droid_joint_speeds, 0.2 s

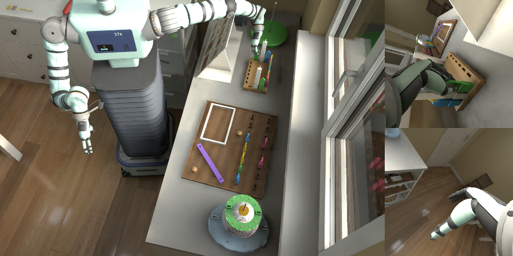R joints 33 13 -23 119 58 -138 88, 455 -100 239, 0 0 -100, 100 0 0, 81, tips 13 -10 103, 18 89 104, 3 90 105. L joints -49 73 -59 37 25 98 -18, -152 698 94, 13 26 -96, -94 35 -3, 2, tips 12 -30 105, 18 -45 105, 3 -45 106. Torso joints 313. Base. Camera 1124 334 1405, -52 -1 -85, 3 100 -3

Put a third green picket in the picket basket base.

[0.00, 0.00, 0.00, 0.00, 0.00, 0.00, 0.00, 0.00, 0.000, 0.000, 0.000, 0.000, 0.000, 0.000, 0.000, 0.000, 0.000, 0.00, 0.00, 0.00, -0.01, -0.02, 0.02, -0.02, 0.99, -0.002, 0.047, 0.015, 0.002, -0.025, 0.010, -0.003, -0.023, 0.011, 0.000, 0.000, 0.000, 0.00]
